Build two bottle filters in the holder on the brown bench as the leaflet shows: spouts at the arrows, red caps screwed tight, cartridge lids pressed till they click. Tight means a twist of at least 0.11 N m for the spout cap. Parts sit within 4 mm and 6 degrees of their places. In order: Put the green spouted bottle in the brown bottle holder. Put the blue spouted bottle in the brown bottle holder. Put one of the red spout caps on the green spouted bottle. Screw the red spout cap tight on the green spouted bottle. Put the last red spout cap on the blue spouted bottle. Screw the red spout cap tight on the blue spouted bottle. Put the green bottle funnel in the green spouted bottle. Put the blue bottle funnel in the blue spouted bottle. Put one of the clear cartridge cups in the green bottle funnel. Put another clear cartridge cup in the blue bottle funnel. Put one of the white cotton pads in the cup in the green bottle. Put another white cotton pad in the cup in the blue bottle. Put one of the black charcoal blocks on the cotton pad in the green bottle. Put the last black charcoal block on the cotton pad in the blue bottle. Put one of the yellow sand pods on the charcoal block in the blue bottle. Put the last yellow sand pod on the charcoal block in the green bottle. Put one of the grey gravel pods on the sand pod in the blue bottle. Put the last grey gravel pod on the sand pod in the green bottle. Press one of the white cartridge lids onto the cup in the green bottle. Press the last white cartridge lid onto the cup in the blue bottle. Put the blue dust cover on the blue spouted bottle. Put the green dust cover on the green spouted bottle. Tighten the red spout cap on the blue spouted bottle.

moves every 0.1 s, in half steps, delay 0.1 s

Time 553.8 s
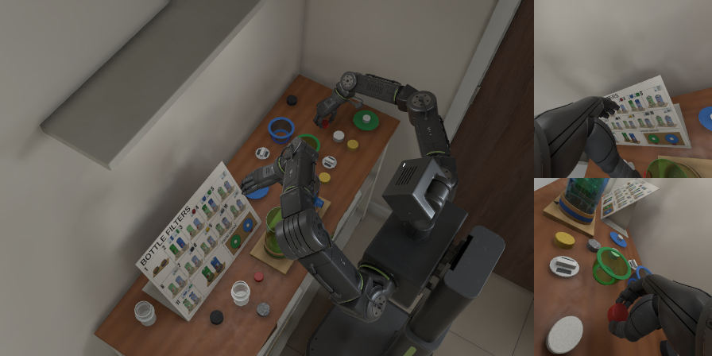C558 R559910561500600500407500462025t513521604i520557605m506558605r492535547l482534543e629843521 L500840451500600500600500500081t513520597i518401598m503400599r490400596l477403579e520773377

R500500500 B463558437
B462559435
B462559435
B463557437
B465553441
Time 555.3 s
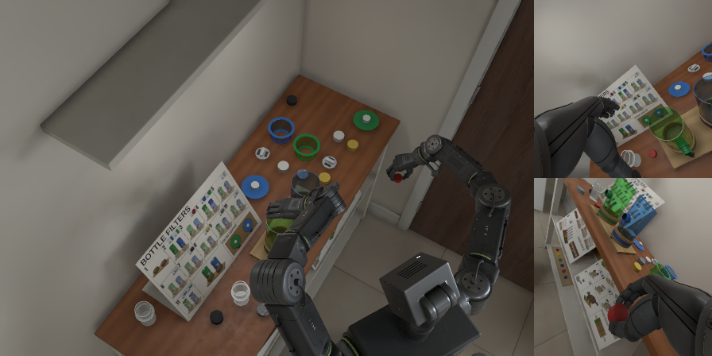C558 R618910503500600500400500504025t513521604i520557605m506558605r492535547l482534543e664844438 L518840427500600500591500459081t513520597i518401598m503400599r490400596l477403579e506773352

hold
hold
hold
R480480485510494501500 L493528519500514500500t500502499i500498499m500498499r500498499l499498498
R456460468522488501500 L484560540500530500500
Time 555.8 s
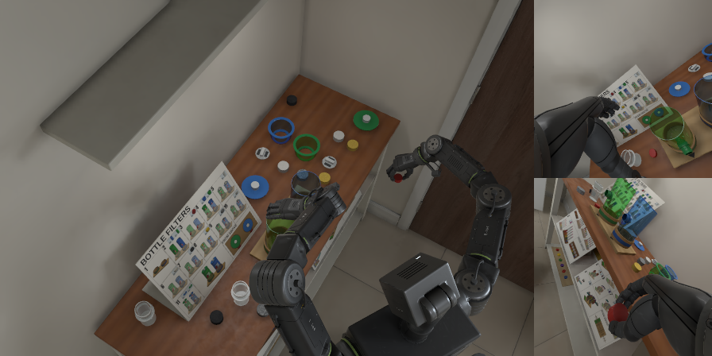C558 R618909503500600500400500504025t513521604i520557605m506558605r492535547l482534543e664844438 L518840426500600500591500459081t513520597i518401598m503400599r490400596l477403579e506773352

R425436445538478503500 L472598569500548500500
R403424430548470507500 L466618586500558500500l500498498e440586570
R388422418555462510500 L470622587502556500500e431606571
R383426413557458512500 L480610574502546500500e441602562
R383436409559456514500 L489578547
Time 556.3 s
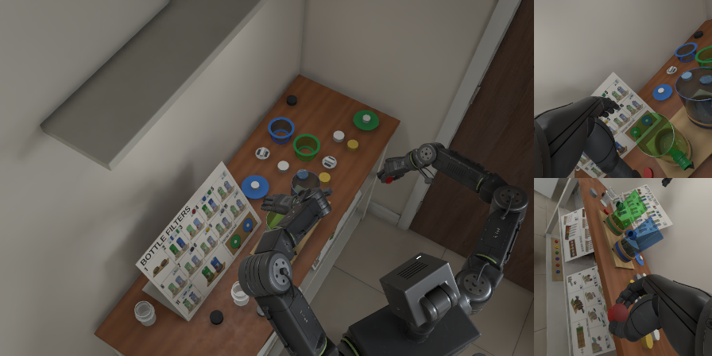C558 R605899495496597522401499490025t513521604i520557605m506558605r492535547l482534543e673838433 L514856439500600499577499436081t513522597i518399597m503398598r490398595l477403579e498784361

R388444408556456516500e515486492
R392454406556456518500 L499516506504506499500
R394462404556454518500 L500504500
R396472405556454520500
R398480405556454520500
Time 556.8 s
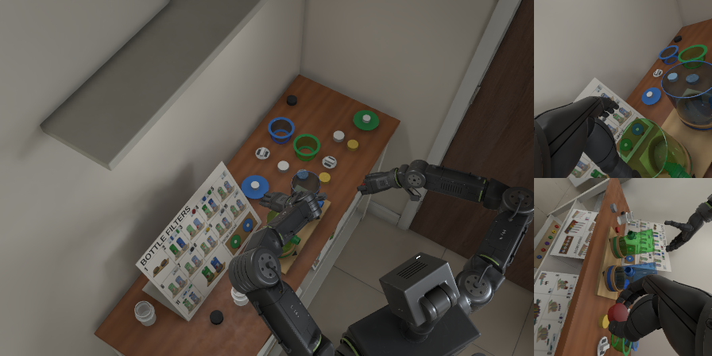C558 R585889481479584551407499464025t513521604i520557605m506558605r492535547l482534543e676836431 L513866445500600500568500427081t513522597i518399597m503398598r490398595l477402578e493793366

R402488406556454522500 L498500498500500500500
R405494402553454524500
R409502400553456526500
R409512396551456527500
R410524393551456527500
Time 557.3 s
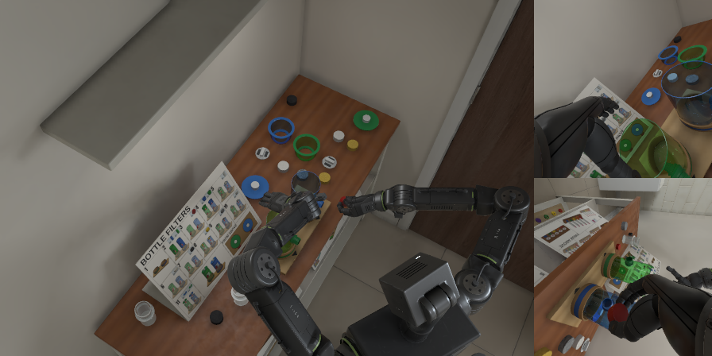C558 R563886462449554567423506437025t513521604i520557605m506558605r492535547l482534543e673840433 L513866445500600500568500427081t513522597i518399597m503398598r490398595l477402578e493793366

R411534389552458530500
R409546382552458530500
R412556381552462532500
R420558390546466529500
R436556408539474524500
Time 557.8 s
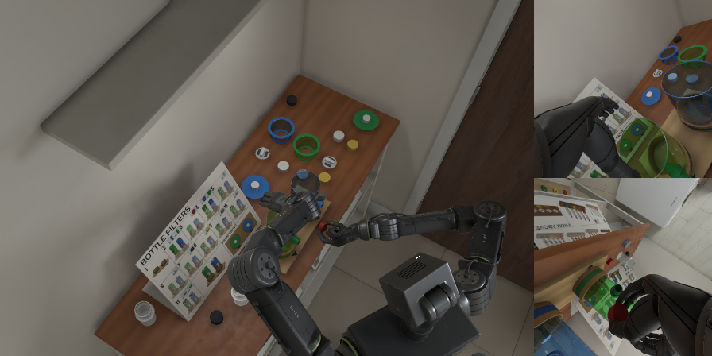C558 R547890443425523563440516422025t513521604i520557605m506558605r492535547l482534543e664862433 L512866445500600500568500427081t513522597i518399597m503398598r490398595l477402578e493793366

R458540438526484516500
R479522465
hold
R497502494
hold
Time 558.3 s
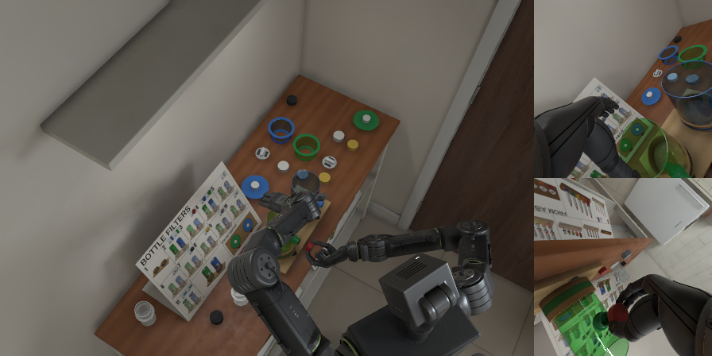C558 R537898429416500554448526418025t513521604i520557605m506558605r492535547l482534543e658878428 L512866445500600500568500427081t513522597i518399597m503398598r490398595l477402578e493793366

hold
hold
hold
R502500498
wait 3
L500510498
L503520496t500499501i500502501m500502501r500502501l500501500e493520509
L503536496t500497502i500504502
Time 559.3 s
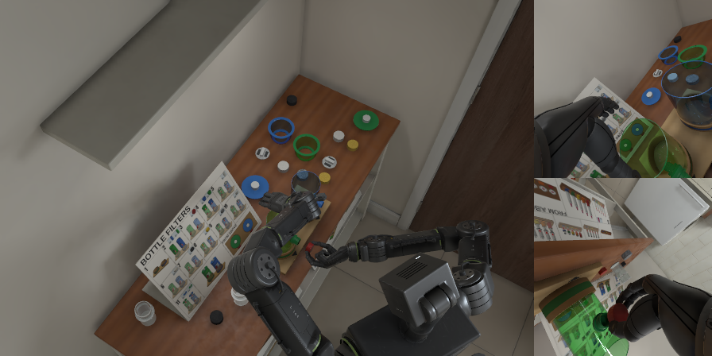C558 R537898429416500553448526418025t513521604i520557605m506558605r492535547l482534543e658878428 L512866445500600500568500427081t513522597i518399597m503398598r490398595l477402578e493793366

L501544496t500499501i500502501m500502501
L498550498l499498498e485538518
L500548498e481546518
L500540498
R500500498 L500530498
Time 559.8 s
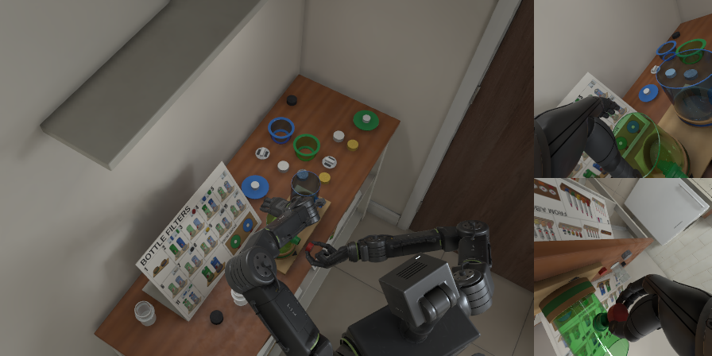C558 R537898429416500554448526418025t513521604i520557605m506558605r492535547l482534543e658878428 L513874445500600500568500427081t513521598i518401599m503400599r490400596l477405581e491799369

L500518498
hold
hold
Lt500497502i500503502m500502502r500503502l500507505
Lt500492504i500508505m500508505r500509505l500510507
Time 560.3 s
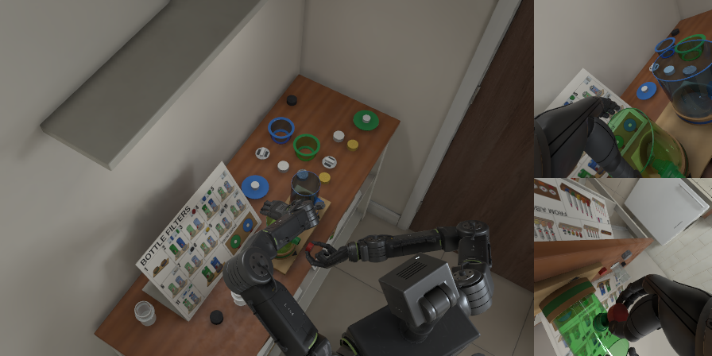C558 R537898429416500554448526418025t513521604i520557605m506558605r492535547l482534543e658878428 L513879445500600500568500427081t513521598i518401599m503400599r490400596l477405580e490802370

Lt500489506i500512507m500512506r500512506
Lt500491504i500513505m500513504r500512504l500504502
Lt500499501i500508502m500512502r500511502l500504502
Lt500493502i500503501m500498499r500503500l499500500
Lt500485504i500503501
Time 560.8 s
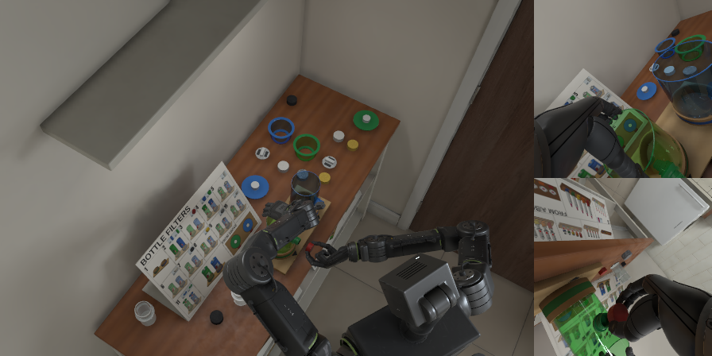C558 R537898429416500554448526418025t513521604i520557605m506558605r492535547l482534543e658878428 L513879445500600500568500427081t513516601i518410604m503412605r490413602l477416588e490802370

Lt500479505i500504501m500496499l500498499
Lt500483504i500506502m500502500
Lm500503501r500503501
Lt500487503i500508503
hold
hold
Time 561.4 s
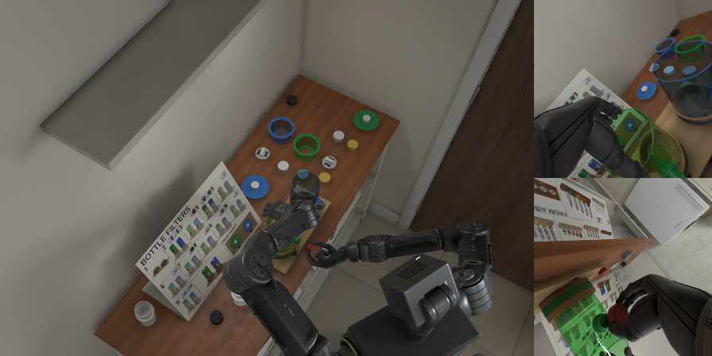C558 R537898429416500554448526418025t513521604i520557605m506558605r492535547l482534543e658878428 L513878445500600500568500427081t512512603i518411604m503411605r490415602l477415587e490802370

R494498501t501520494m499490496r500501499l500501499
R487500504i499490498
R479500509502500502500
R474500513m500490496 Lt501486503i499506502
R470498516
R467498518
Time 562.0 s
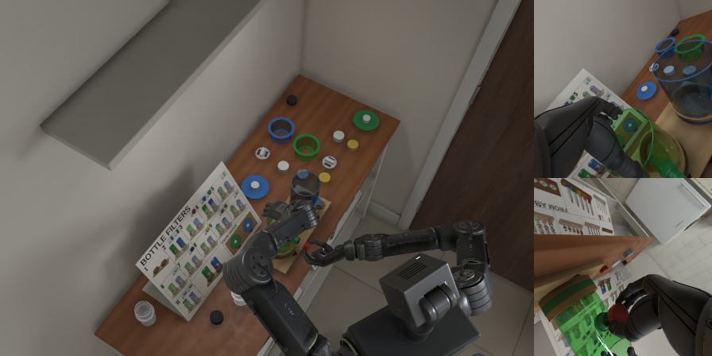C558 R534898430415499553448526418024t513521604i521557606m505558605r492536547l482535542e656878428 L513878445500600500568500427081t512511603i518411604m503411605r490415602l477415587e490802370

R469498518
R471498516
R480500513
R485498508
hold
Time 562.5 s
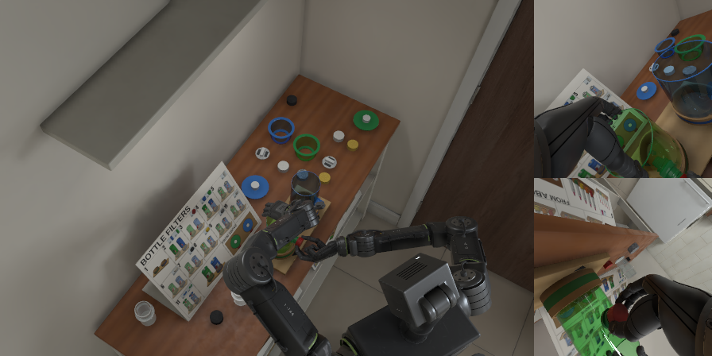C558 R528898434416499554448526419024t513520604i521557606m505558605r492536547l482535542e650878431 L513878445500600500568500427081t512511603i517410604m503411605r489415602l477415587e490802370

hold
Lt502489502r500503501
R498498500
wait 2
R498498500476500515500t501523492i498489496m500490496
R498498500449500531500m500489496
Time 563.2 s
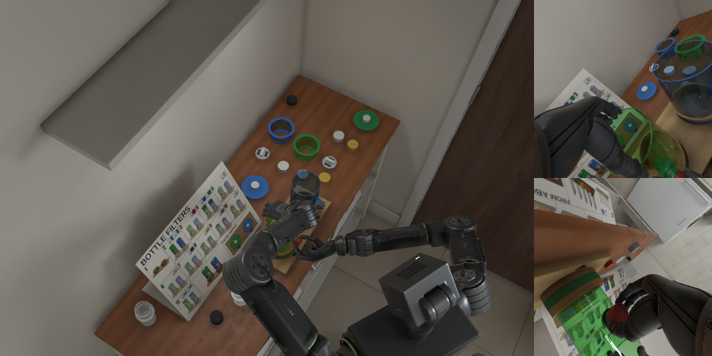C558 R528898434416499554448526418024t513520604i521557605m505558605r492536547l482535542e649878431 L512878445500600500568500427081t513509603i517409603m503410605r489414603l477415587e490802370

R498498498416500553500 Lt501491502i500509503m500503500
R498498498396500568500t502523492
R500498500382500576500e474592414
R502498500378502582500
R502498502375502584500
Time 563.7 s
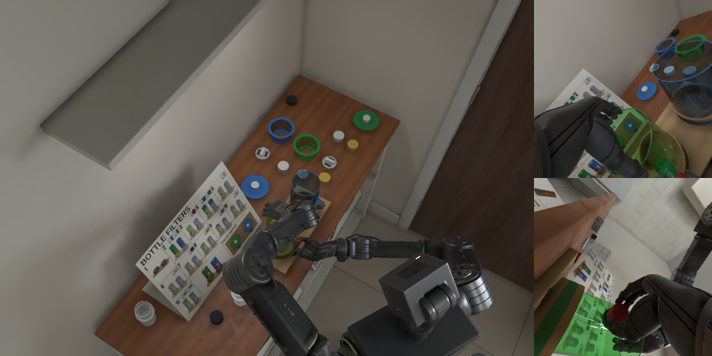C558 R527898434415501553450467420024t513521604i521556605m505558605r492536547l482535542e649890421 L512878445500600500568500427081t512510603i518409604m503410604r489414603l477415587e490802370

R502500502373502583500
R500500502373502583500e436568406
R500500500373502583500
R500500500373502583500
R500500500373502583500
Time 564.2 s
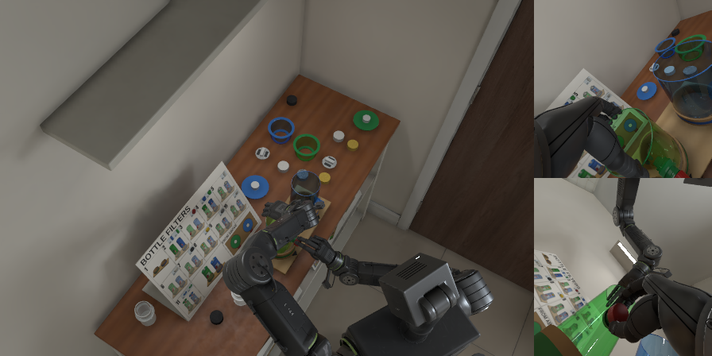C558 R527898434415500553493401488024t513520604i521556605m505557605r492536547l482535542e639904403 L512878445500600500568500427081t513510603i518409604m503411604r489414603l477415587e490802370

R500500500373502583500e435536390
R500500500371502583500
R498500500371502583500 Lt499490502m500502501
R498500500374502581500e441512385
R500500500385500575500e453506419
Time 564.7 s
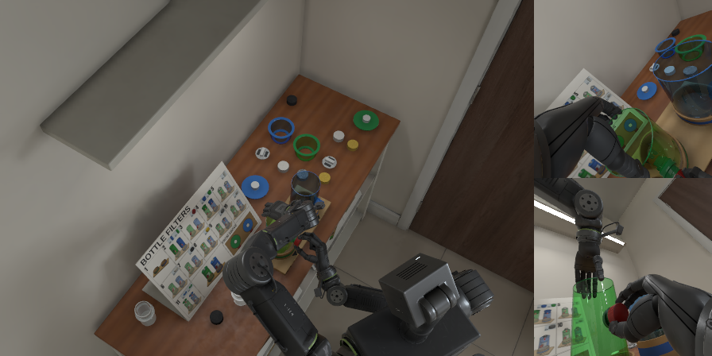C558 R527898435415499553537428558024t512520604i521556605m505557605r492536547l482535542e628912382 L512878445500600500568500427081t514510603i518409604m503411604r489415603l477415587e490802370

R500500498402500563500t502518495i498492498m500492497e469500461 Lt498491502
R498502498433500543500t501506499i499497499m500497499
Rt500499500i500501500m500501500
R498500498484500510500t499499500i500501500m500501500
R500500498500500500500t499498500i500501500m500502500
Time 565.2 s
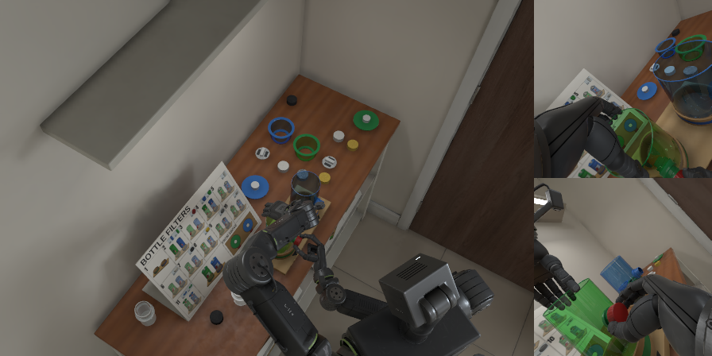C558 R527898435416499554554492584027t514519604i521558605m505559605r492536547l482535542e622912372 L512878445500600500568500427081t513511603i518410604m503411605r489415603l477415587e490802370

R500498500522500485500t499498500i500502500m500502500
R500498500551500467500t500494500i500505500m500505500r500499501l500500501e520500547
R500498500582500447500t500495500i499507500l501498502
R502498498604500434500t500497500i499505500r500498505l500499503
R502498498617500426500i499502500m500502500r500499504l500499505e544482605
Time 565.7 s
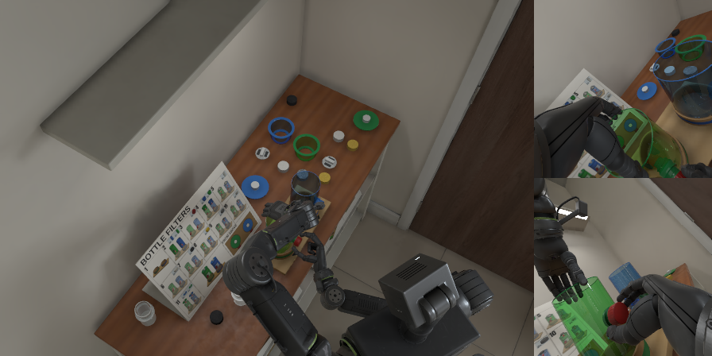C558 R527898435416500554550462578038t513513604i521564605m505564605r492535548l482534544e624912377 L512878445500600500568500427081t512511603i518410604m503411605r489415603l477415587e490802370

R502500498624500420500l500499504
R502500498626500419500r500500502l500500503
R502500500626500419500
R502500500626500419500r500500502l500500501
R502500500626500419500e558444605
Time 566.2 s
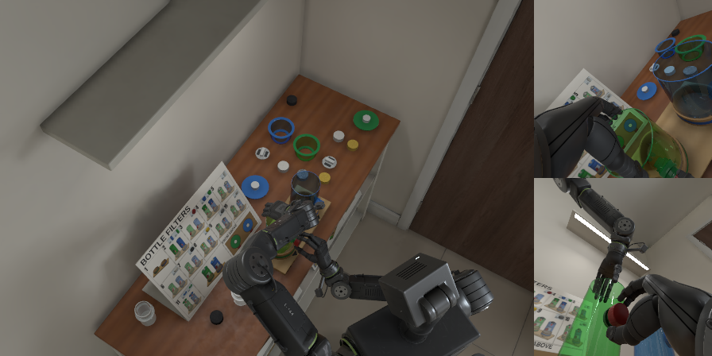C558 R527898434416500554512402517040t513513604i520565605m505565605r492534553l482534549e633908396 L512878445500600500568500427081t512511603i518410604m503411605r489415603l477415587e490802370

R502500500627500417500r500500502
R502500500627500417500l501500501
R502500500627500417500r500500502
R502500498627498417500
R502498500629498417500
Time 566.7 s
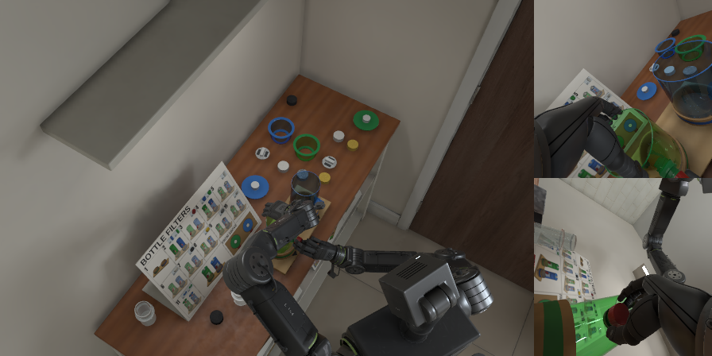C558 R527898434416499554462430440040t513513604i520565605m505565605r492534555l482533550e644897414 L512878445500600500568500427081t512511603i518410604m503411605r489415603l477415587e490802370

R502498500626500419500t500503500i500498500m500498500
R502498500615500425500t500505500i500495500m500495500
R504498501598500437500t500505500
R504496501565500457500t500504500i500496500m500496500
R502496500536500475500t500504500i500496500m500496500
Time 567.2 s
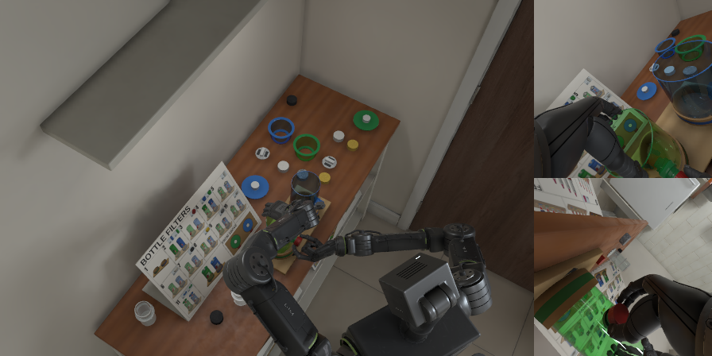C558 R527898434416499554446507416032t513517604i520561605m505561605r492534556l482533550e649882428 L512878445500600500568500427081t512511603i518410604m503411605r489415603l477415587e490802370

Rt500504500i500496500m500496500
R500498498500500498500t500499500i500496500m500501500
R500498498476500515500t500505499i499498500m500498500
R500498498449500533500t501515497i499495499m500494498r500500498l500500498
R498500498420498553500t501521494i499491498m499490497e497562451
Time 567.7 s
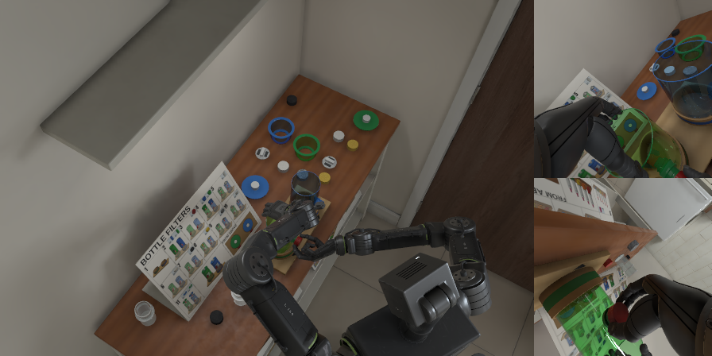C558 R527898435416500554447520417027t513519604i520558605m505559605r492534556l482533550e649878431 L512878445500600500568500427081t512511603i518410604m503411605r489415603l477415587e490802370

R500500498398498568500t502517495i499492498m499492497r500500497
R500498500384500577500t502518494i499491497m500491497l500500498
R502498500376502582500t503520493i498490496m500490496r500500498 Lt502490503i499506502r501503500
R502498500373502583500t503521493i498489497r500500498l501500498e452580423
R502500500373502583500r499500498l501501498
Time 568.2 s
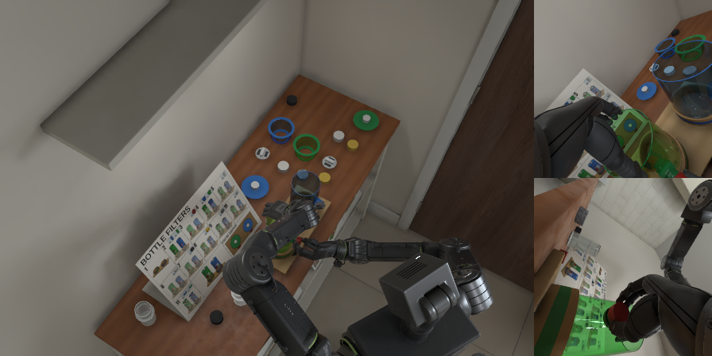C558 R527898434415500553457441431024t513521604i520557605m505558605r492534552l482533547e647891420 L512878445500600500568500427081t511512603i517410604m503411605r489415603l477415587e490802370

R502500500373502583500t502522493r499500498
R500500500373502583500
R500500500373502583500r500501498l500500498
R500500500373502583500e437550398
R500500500371502583500
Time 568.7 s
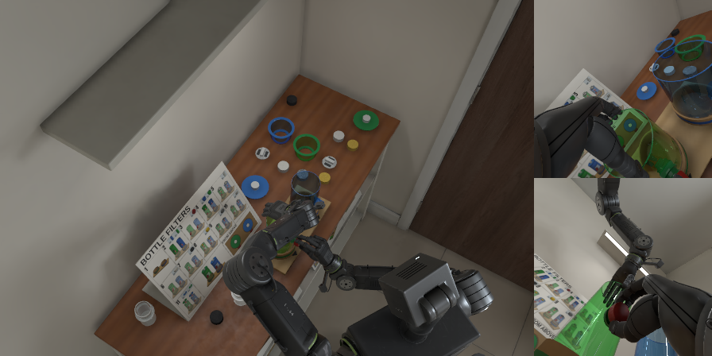C558 R527898434415500552503400505024t513521604i520557605m505558604r492535549l482534544e637905403 L512878445500600500568500427081t512512603i517410604m503411605r490415603l477415587e490802370

R500500500371502583500r500501498l500501499
R500500500371502583500e445528391
R502500500374502581500
R500500500385502575500
R500500498402502563500
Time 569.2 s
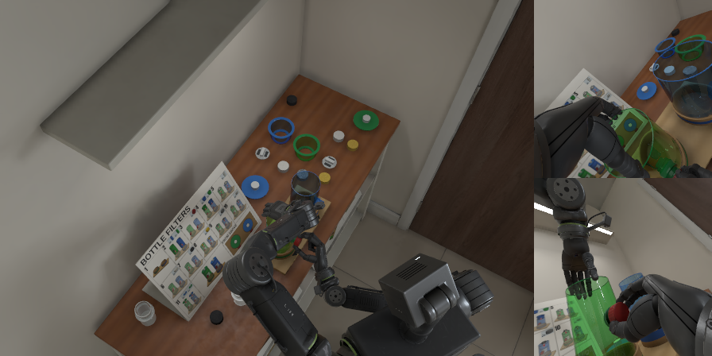C558 R527898435415499553544443569024t512521604i520557605m505558604r492536547l482535543e626911384 L512878445500600500568500427081t513512603i517410604m503411605r490415603l477415587e490802370

R500502498433502543500
hold
R502500500484500510500
R502500500
hold
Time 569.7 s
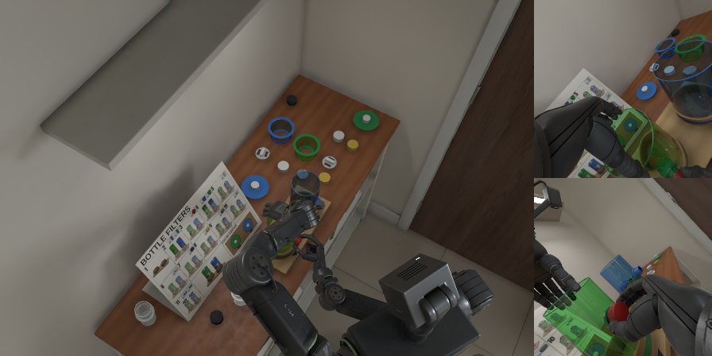C558 R527898435416499554554493584024t513521604i520558605m505558604r492536547l482535543e621912372 L512878445500600500568500427081t513512603i517410604m503411605r490415603l477415587e490802370

Lt499489502i500506502r500503501
Rt501517495i499492498m500493498
Rt500506499i500497499m500498499
Rt500499500i500501500m500501500
Rt500499500i500501500m500501500
R500500498505500497500t500498500i499502500m500502500
R500498498525500483500t500498500i499502500m500502500e510500528
R500498498551500467500t500494500i500505500m500505500r500499501l500499501
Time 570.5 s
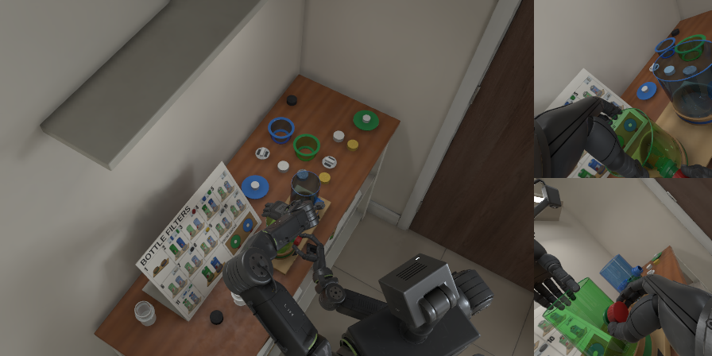C558 R526898435416500554554492584029t513518604i520560605m505560605r492536547l482535543e621912372 L512878445500600500568500427081t513510603i517410604m503411605r489415603l477415587e490802370

R502498500582500449500t499495500i500505500r500498503
R502500500604500434500r500499505l500498504
R502500500617500426500i500501500l500499503
R500500498624500420500r500500502e547474610 Lt498491502i500507502
R500500498626500419500r500500502l500500501
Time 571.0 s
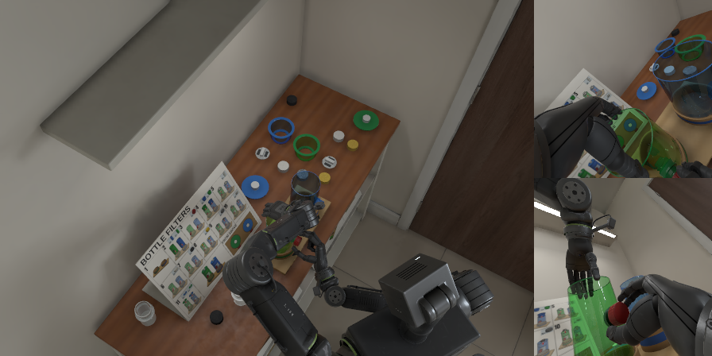C558 R526898435416500554539431561039t513513604i520565605m505565605r492534552l482533546e626911384 L512878445500600500568500427081t513510603i517410604m503411605r489415603l477415587e490802370

R502500498626500419500l500500501
R502500500626500419500r500500502
R502500500626500419500r500500502l501500501
R502500500627500417500l501500501e560436603
R502500500627500417500l500500501
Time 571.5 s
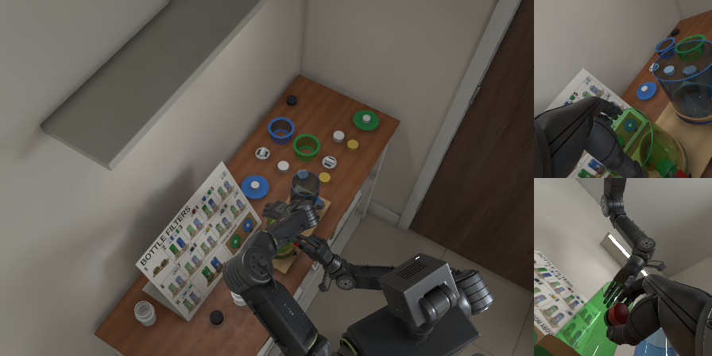C558 R526898435416499554490402484039t513513604i520565605m505565605r492534554l482533548e636904403 L512879445500600500568500427081t512511603i518411604m503411605r489415603l477415587e490802370

R502500500627500417500r500500501l500500501
R502498500627498417500l500500501
R502498498627498417500l500500501
R502498500626500419500t500503500i500497500m500498500l500500501
R502498500615500425500t500505500i500495500m500496500 Lt501490502
